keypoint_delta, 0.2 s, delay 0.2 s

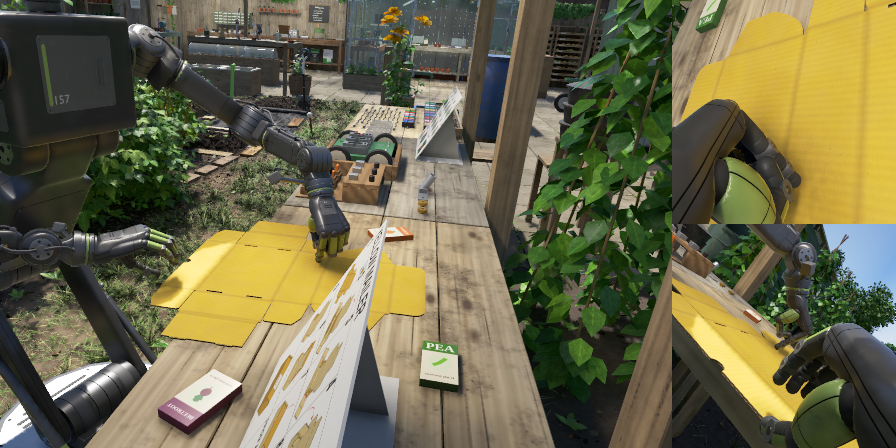R -329 482 943, 58 75 31, 66 -66 35, 29, tips 15 25 125, 21 69 125, 4 69 125, -12 70 122, -27 72 109. L -8 500 1041, -3 100 6, -43 -7 90, 0, tips 21 -44 80, 18 -42 123, 6 -44 74, -10 -40 66, -23 -39 60. Base. Camera 514, 2 37 93, 100 -5 0

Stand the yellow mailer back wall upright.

R507531504502499502506490504t500500500i500500500m500500500r500500500l500500499 L498513502496500508500501500t500500500i498490503m500500500r500500500l501501501 B500500500
